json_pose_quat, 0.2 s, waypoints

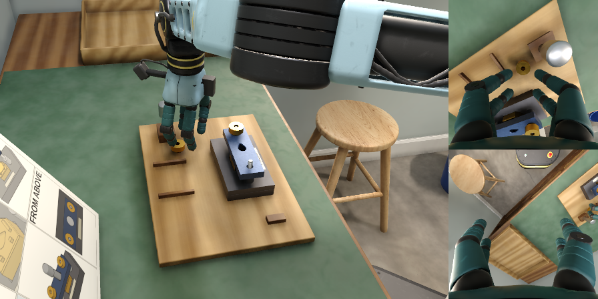R 499 -147 1115, 0 0 -100, 0 100 0, 112, tips 19 -66 131, 19 66 131, -19 66 131, -19 -66 131. L 520 206 857, 0 0 -100, 20 -98 0, 33, tips 18 25 131, 19 -24 131, -19 -25 131, -19 25 131. Camera 179 743 1334, 34 -70 -63, -88 -47 4
{"right": {"position": [0.499, -0.147, 1.115], "rotation": [0.001, 0.000, -1.000, 0.000], "gripper": 0.112, "thumb": [0.019, -0.066, 0.131], "index": [0.019, 0.066, 0.131], "middle": [-0.019, 0.066, 0.131], "ring": [-0.019, -0.066, 0.131]}, "left": {"position": [0.520, 0.206, 0.857], "rotation": [0.002, 0.995, 0.102, -0.001], "gripper": 0.033, "thumb": [0.018, 0.025, 0.131], "index": [0.019, -0.024, 0.131], "middle": [-0.019, -0.025, 0.131], "ring": [-0.019, 0.025, 0.131]}}

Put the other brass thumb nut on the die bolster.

{"right": {"rotation": [0.001, -0.001, -1.000, 0.000]}, "left": {"position": [0.520, 0.207, 0.847], "gripper": 0.032, "index": [0.019, -0.025, 0.131], "ring": [-0.019, 0.024, 0.131]}}
